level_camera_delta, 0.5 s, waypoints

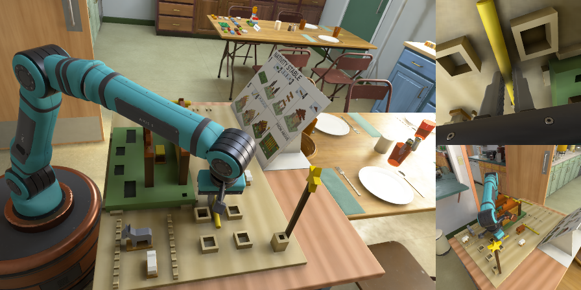R 71 579 521, -4 96 27, -99 0 -14, 13. Base. Camera 1530, 8 60 80, 99 -14 0

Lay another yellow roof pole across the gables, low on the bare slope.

R479382510493552502487 B500500500
